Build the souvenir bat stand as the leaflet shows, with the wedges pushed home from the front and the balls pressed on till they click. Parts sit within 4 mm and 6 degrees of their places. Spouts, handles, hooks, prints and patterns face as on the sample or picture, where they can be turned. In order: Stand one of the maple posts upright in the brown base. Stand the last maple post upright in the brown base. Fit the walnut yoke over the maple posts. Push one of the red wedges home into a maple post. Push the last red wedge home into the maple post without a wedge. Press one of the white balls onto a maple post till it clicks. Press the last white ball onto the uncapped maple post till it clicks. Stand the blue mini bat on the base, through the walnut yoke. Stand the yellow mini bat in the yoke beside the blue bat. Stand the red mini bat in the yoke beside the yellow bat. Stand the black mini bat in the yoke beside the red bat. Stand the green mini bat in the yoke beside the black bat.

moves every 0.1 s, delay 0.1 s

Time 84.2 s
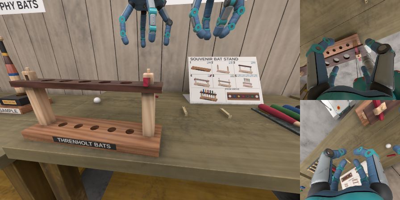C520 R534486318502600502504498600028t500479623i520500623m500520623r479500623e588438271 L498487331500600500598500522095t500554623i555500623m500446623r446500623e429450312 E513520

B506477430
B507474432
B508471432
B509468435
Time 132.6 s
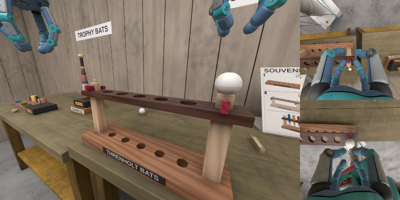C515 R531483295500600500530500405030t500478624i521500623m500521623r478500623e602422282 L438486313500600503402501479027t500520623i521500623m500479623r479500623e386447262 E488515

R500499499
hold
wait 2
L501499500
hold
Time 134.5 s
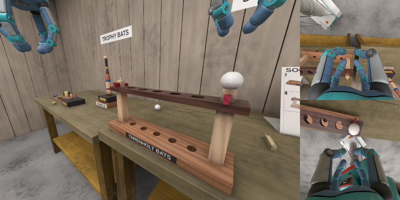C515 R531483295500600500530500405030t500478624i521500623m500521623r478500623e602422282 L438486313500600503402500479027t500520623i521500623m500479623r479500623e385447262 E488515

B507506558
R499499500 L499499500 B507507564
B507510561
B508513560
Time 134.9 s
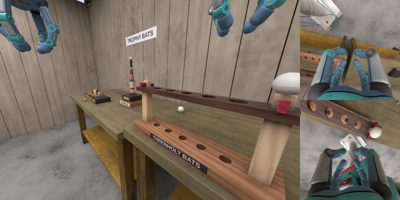C515 R531483295500600500530500405030t500478624i521500623m500521623r478500623e600422286 L438486313500600503402500479027t500520623i521500623m500479623r479500623e384447260 E488515

B507515558
B506517548
B504519539
B503522527
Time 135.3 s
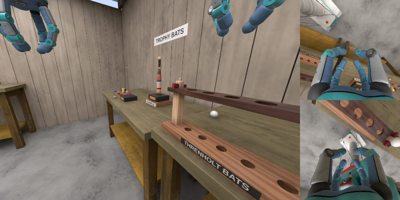C515 R531483295500600500530500405030t500478624i521500623m500521623r478500623e602422282 L438487313500600503402501479027t500520623i521500623m500479623r479500623e386447262 E488515

L501499500 B501523517
B499525505
hold
hold
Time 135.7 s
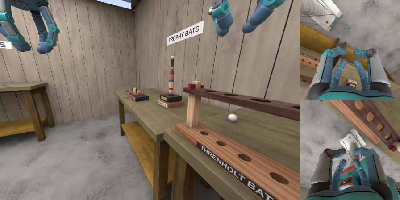C515 R531483295500600500530500405030t500478624i521500623m500521623r478500623e602422282 L438487313500600503402501479027t500520623i521500623m500479623r479500623e386447262 E488515

L500499499
R501499499
R501499499
hold
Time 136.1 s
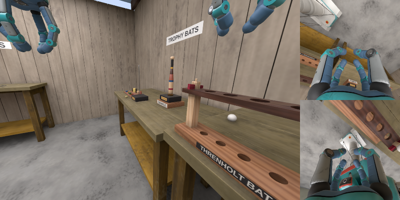C515 R531483295500600500530500405030t500478624i521500623m500521623r478500623e602422282 L438487313500600503402500479027t500520623i521500623m500479623r479500623e386447262 E488515

hold
hold
hold
R506502505t500492500i508500500m500508500r493500500 B500500500
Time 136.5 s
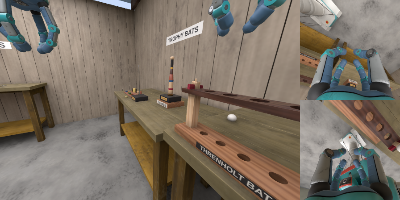C515 R531483295500600500530500405030t500478624i521500623m500521623r478500623e602422282 L438487313500600503402500479027t500520623i521500623m500479623r479500623e386447262 E488515

R513506513500499500500t500487500i514500500m500514500r487500500
R524512527500498500500
R530515533500497500500m500508500 L499498496
R534517536501497500500 L498497494
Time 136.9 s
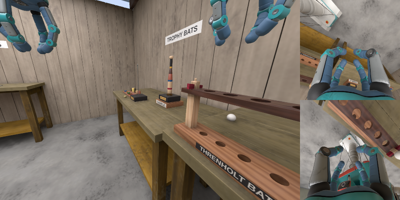C515 R536486301500600499531500405051t500468624i531500623m500532623r469500623e607426282 L438487313500600502402500479027t500520623i521500623m500479623r479500623e386447262 E488515

R537520540501498500500 L499499499500499500500
R538521542500498500500e517517498
R538521540500498500500 L501498500500500500500
R537520537501498500500 L501497498
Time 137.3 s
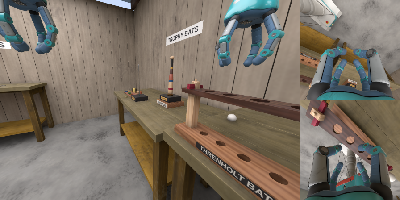C515 R552496318500600499535499406056t500465624i535500623m500535623r465500623e615435282 L438487313500600502402500478027t500520623i521500623m500479623r479500623e385447262 E488515

R538522537501498500500 L502498500
R538525539501498500500
R536526538501498500500 L501499500500501500500
R534525536501497499500
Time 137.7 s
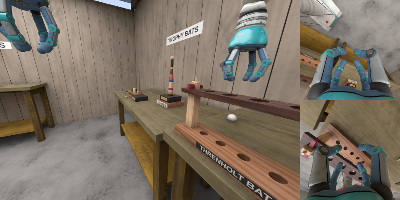C515 R569506335499600499538500407056t500465624i535500623m500535623r465500623e619442284 L438486313500600503402500479027t500520623i521500623m500479623r479500623e386447262 E488515

R534526536501497499500e495512512
R534528537501498500500e493514514
R534529537501498500500e491519517
R535529537501498500500e488522519
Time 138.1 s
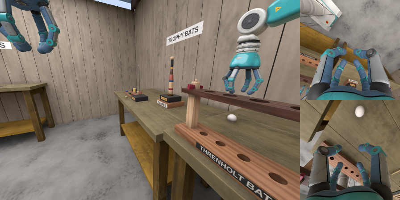C515 R584519352500600499541500409056t500465624i535500623m500535623r465500623e618449289 L438486313500600503402501479027t500520623i521500623m500479623r479500623e386447262 E488515

R533529536501497500500 L500499499
R530532532
R525535526501498499500
R515530515
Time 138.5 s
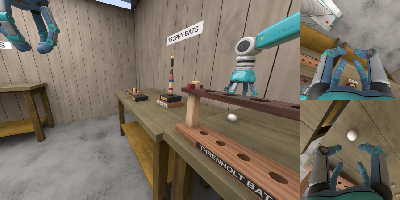C515 R599533367499600499544499410056t500465624i535500623m500535623r465500623e611460298 L438486313500600503402501479027t500520623i521500623m500479623r479500623e386447262 E488515

R505521505
R500510500
R500502499
hold
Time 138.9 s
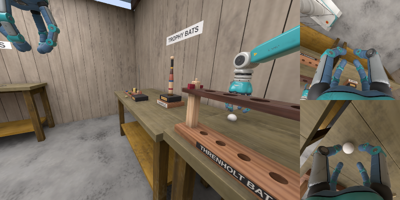C515 R602543371500600500546500411056t500465624i535500623m500535623r465500623e608468302 L438486313500600503402501479027t500520623i521500623m500479623r479500623e386447262 E488515

hold
hold
hold
R500497499
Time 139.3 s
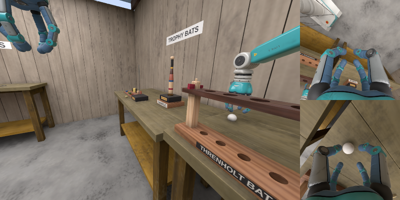C515 R602544371500600500546500411056t500465624i535500623m500535623r465500623e608468302 L438486313500600503402501479027t500520623i521500623m500479623r479500623e386447262 E488515

hold
hold
hold
R499501500
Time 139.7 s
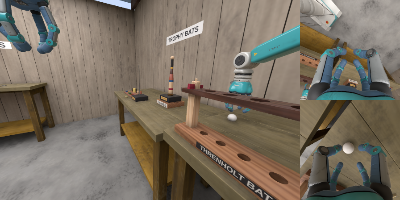C515 R602543371500600500545500411056t500465624i535500623m500535623r465500623e608467302 L438486313500600503402501479027t500520623i521500623m500479623r479500623e386447262 E488515

R498506500
R497512500
R496517501501500501500
R497518501
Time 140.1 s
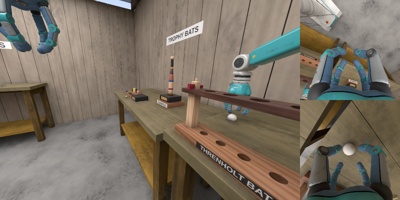C515 R601547371500600500545500411056t500465624i535500623m500535623r465500623e607471303 L438486313500600503402501479027t500520623i521500623m500479623r479500623e386447262 E488515

R500516500 L500498499
R500511500
R500507499
hold
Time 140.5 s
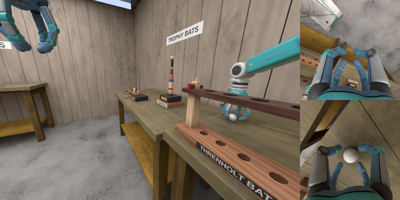C515 R601554372499600500545501411056t500465624i535500623m500535623r465500623e606474304 L438486313500600503402501479027t500520623i521500623m500479623r479500623e386447262 E488515

hold
hold
Rt500510500i492500500m500492500r509500500
Rt500513500i488500500m500488500r512500500
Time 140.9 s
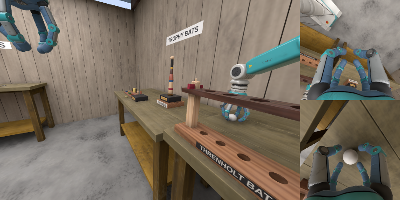C515 R601555372499600500545501411056t500465624i535500623m500535623r465500623e606475304 L438486313500600503402501479027t500520623i521500623m500479623r479500623e386447262 E488515

Rt500512499i488500500m500488500r512500500
Ri495500500m500495500r506500500
R500499500i495500500m500495500r505500500
Rt500504499i496500498m500495498r504500498
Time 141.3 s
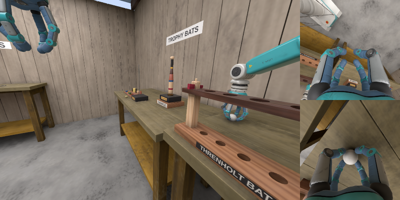C515 R601555372499600500545501411035t500477623i525500623m500525624r476500624e605475304 L438486313500600503402501479027t500520623i521500623m500479623r479500623e386447262 E488515

R500499499t500507497i491500496m500489496r509500496
Rt500510496i487500494m500485494r513500494
Rm500486494r512500495
Rt500506497i492500497m500491496r507500497
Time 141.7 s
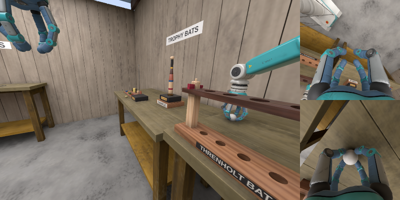C515 R601555372499600500545501411032t500478623i524500623m500524623r478500623e605475304 L438486313500600503402501479027t500520623i521500623m500479623r479500623e386447262 E488515

hold
hold
R500489499
R499478499
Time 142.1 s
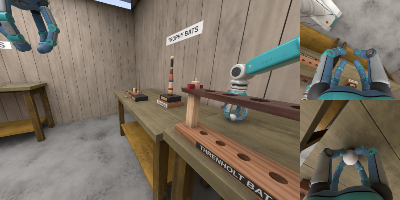C515 R601555372499600500545501411033t500478623i524500622m500524623r478500622e605475304 L438486313500600503402501479027t500520623i521500623m500479623r479500623e386447262 E488515

R493463496
R485454492
R474453487
R465457482e504467491
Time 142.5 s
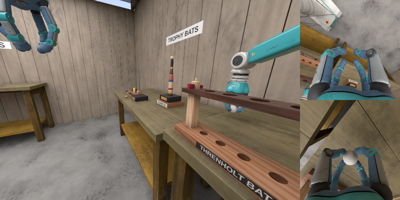C515 R597541370499600501545501411033t500478623i524500622m500524623r478500622e608465301 L438486313500600503402501479027t500520623i521500623m500479623r479500623e386447262 E488515

R460458481499500500500e499469492
R460459481e496473494
R460460481
R460460481
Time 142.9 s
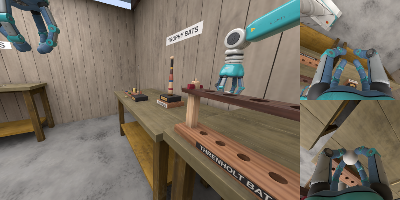C515 R581523363500600501545501411033t500478623i524500622m500524623r478500622e609452297 L438487313500600503402501479027t500520623i521500623m500479623r479500623e386447262 E488515

R458461480
R457461480
R457463480
R456466479
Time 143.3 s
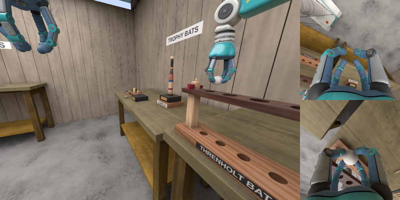C515 R560504354500600501545501411033t500478623i524500622m500524623r478500622e603441296 L438486313500600503402501479027t500520623i521500623m500479623r479500623e386447262 E488515

R455473478
R457482480e478485502
R472497487
R489510494
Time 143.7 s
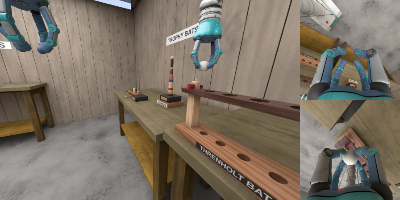C515 R543495347500600501545501411033t500478623i524500622m500524623r478500622e596436296 L438486313500600503402500479027t500520623i521500623m500479623r479500623e386447262 E488515

R498510498
hold
hold
hold
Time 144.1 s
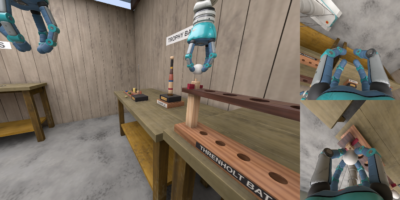C515 R540498345500600501545501411033t500478623i524500622m500524623r478500622e595436297 L438486313500600503402501479027t500520623i521500623m500479623r479500623e386447262 E488515

R501502501
R501504502
R500505502
R500504501
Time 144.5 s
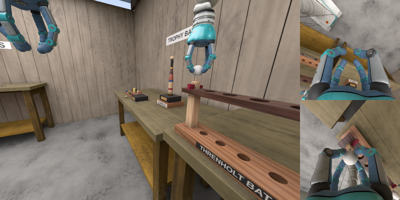C515 R540499346500600500545501411033t500478623i524500622m500524623r478500622e595437298 L438486313500600503402501479027t500520623i521500623m500479623r479500623e386447262 E488515

R501502500
hold
hold
hold
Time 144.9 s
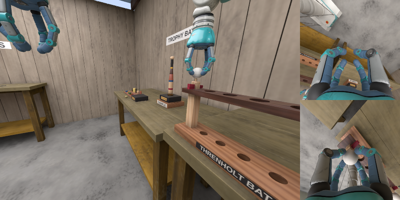C515 R540501346500600501545501411033t500478623i524500622m500524623r478500622e595438298 L438486313500600503402501479027t500520623i521500623m500479623r479500623e386447262 E488515

R499500499
R499502499
R499503499
R500504498
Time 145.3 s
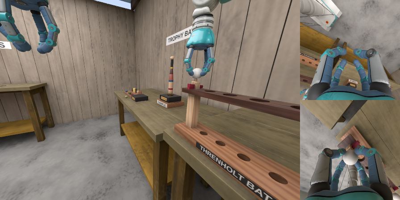C515 R540502346500600501545501411033t500478623i524500622m500524623r478500622e595438298 L438486313500600503402501479027t500520623i521500623m500479623r479500623e386447262 E488515

R500504498
R500504499
hold
R500498499i491500497m500489496
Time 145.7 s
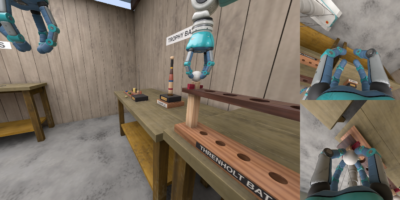C515 R540504346500600501545501411032t500478622i524500622m500524623r478500622e595439299 L438486313500600503402501479027t500520623i521500623m500479623r479500623e386447262 E488515

Rt500507498i490500497m500488496r509500497
hold
hold
R500499499m500488495
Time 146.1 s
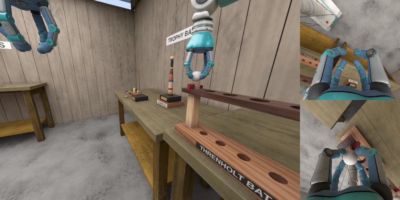C515 R540504346500600501545501411032t500478623i524500623m500524623r478500622e595439299 L438486313500600503402501479027t500520623i521500623m500479623r479500623e386447262 E488515

hold
hold
Rt500504499i495500499m500495499r504500499
Rt500499500i501500500m500501500r499500500
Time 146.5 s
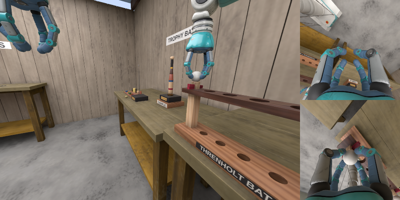C515 R540504346500600501545501411032t500478623i524500623m500524623r478500623e595439299 L438486313500600503402501479027t500520623i521500623m500479623r479500623e386447262 E488515

Rt500498500i502500500m500502500r498500500
Rt500497500i503500500m500503500r497500500
Rt500496500i504500500m500504500r496500500
hold
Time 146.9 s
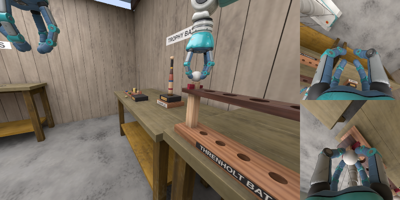C515 R540504346500600501545501411037t500476623i526500623m500526623r476500623e595439299 L438486313500600503402501479027t500520623i521500623m500479623r479500623e386447262 E488515

Rt500497500i501500500m500501500
Rt500498500r498500500
Ri501500500
hold
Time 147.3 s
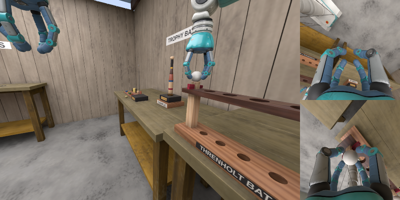C515 R540504346500600501545501411043t500472623i528500623m500528623r472500623e595439299 L438486313500600503402501479027t500520623i521500623m500479623r479500623e386447262 E488515

R500495499i501500500
R500489499499500500500
R500485499
R500485498
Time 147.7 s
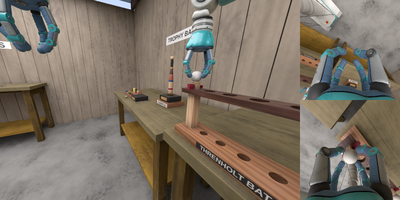C515 R540502346500600500545500411043t500472623i529500623m500528623r472500623e594438299 L438486313500600503402501479027t500520623i521500623m500479623r479500623e386447262 E488515

R500489499
R501494499
hold
hold
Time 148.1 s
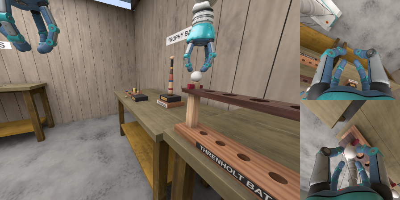C515 R540498346500600500545500411043t500472623i529500623m500528623r472500623e594437298 L438486313500600503402501479027t500520623i521500623m500479623r479500623e386447262 E488515

Rt500501500i499500500
R500499499t500510500i491500500m500491500r509500500
R500500499t500504499i496500499m500496499r504500499
R500501499t500512496i483500494m500483494r517500494
R500501499501500499500t500505500i495500500m500495500r504500500
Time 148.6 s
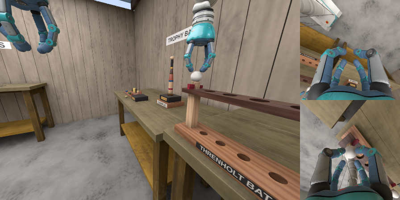C515 R540498346500600500545500411032t500478623i524500623m500523623r477500623e594437298 L438486313500600503402501479027t500520623i521500623m500479623r479500623e386447262 E488515

R501502500t500503501i498500501m500498501
R501504500t500500502i501500503m500501503r499500503
R501505499t500502499i497500499m500497499r503500499
R500505499t500512494i483500492m500483492r517500492
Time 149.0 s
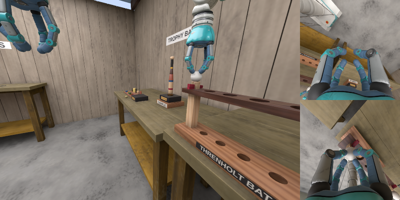C515 R540500346501600500545500411023t500482623i519500623m500518623r481500623e594437298 L438486313500600503402501479027t500520623i521500623m500479623r479500623e386447262 E488515

R500506499t500508496i489500495m500489495r510500495
R500508499t500504498i495500498m500493497r504500498
R501509500i494500498
R501510500
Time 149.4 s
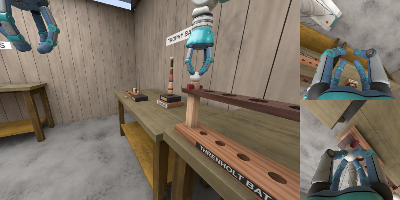C515 R540501346500600501545501411021t500483622i517500622m500517622r483500622e594438299 L438486313500600503402501479027t500520623i521500623m500479623r479500623e386447263 E488515

Ri494500498m500493498
Rr505500498
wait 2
R500507500t500502499i497500499m500496499r503500499
R500504500t500499500i499500500m500499500r501500500
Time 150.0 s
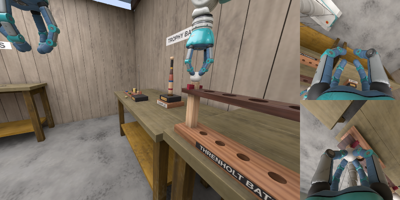C515 R540501347501600501545501411021t500483622i518500622m500518622r483500621e594438299 L438486313500600503402501479027t500520623i521500623m500479623r479500623e386447263 E488515

R500500500t500498500i502500500m500501500r498500500
R500495499m500502500
R500493499501500500500
R500493499r501500500
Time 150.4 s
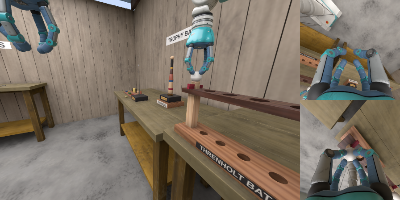C515 R540500346501600500545500411024t500481622i519500622m500519622r481500622e594438299 L438486313500600503402501479027t500520623i521500623m500479623r479500623e386447262 E488515

Rt500498501i501500501m500501501r499500501
R500497499i502500501m500502501r498500501
Rt500498501r497500501
hold
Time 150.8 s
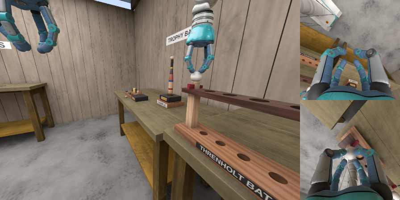C515 R540499346501600501545501411028t500480623i520500623m500520622r480500622e594437298 L438486313500600503402501479027t500520623i521500623m500479623r479500623e386447262 E488515

R500497498t500499500 L499499499
R501490498t500499500i501500500 L494499497
R504482499 L487499496
R519480503 L476498493
